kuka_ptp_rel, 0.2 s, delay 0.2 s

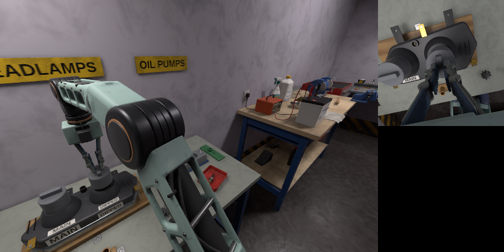R joints -31 33 5 60 -3 87 -166, 507 319 223, 0 0 -100, 36 -93 0, 13. Torso joints 226. Base. Camera 8 110 593, 86 -25 -44, -28 -96 0

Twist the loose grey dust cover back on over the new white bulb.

PTP_REL {A1 0.06, A2 -0.21, A3 0.07, A4 1.30, A5 -0.03, A6 -1.10, A7 0.08}
GRIP(0.0)
